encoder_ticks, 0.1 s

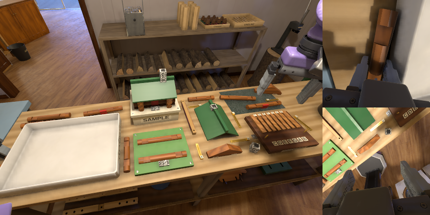R joints 170 20 8 93 8 -95 50, 480 -300 1208, 0 0 -100, -22 -97 0, 94. L joints 112 50 -36 49 52 -83 -42, 358 705 872, 3 -24 -97, 10 -97 24, 33. Torso joints 771. Base. Camera 130 8 1488, 68 7 -73, 10 -100 0
3977,2276,2140,3108,2133,965,2621,94,3328,2621,1635,2608,2641,1103,1567,33,771,0,0,2048

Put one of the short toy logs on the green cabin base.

3976,2275,2140,3107,2134,965,2621,94,3329,2617,1631,2613,2639,1111,1564,18,771,0,0,2048
